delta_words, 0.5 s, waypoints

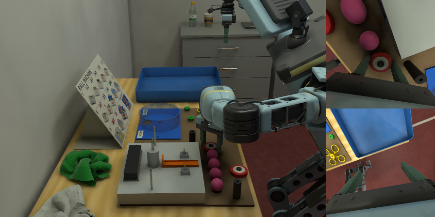R 308 434 1762, 0 100 0, 16 0 99, 110. L 162 697 1134, 0 100 0, -78 0 63, 57. Base. Camera 728, -1 42 91, 100 3 0

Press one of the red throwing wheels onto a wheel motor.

R right 0 L left 26 up 60 near 48 close 10 B500500500
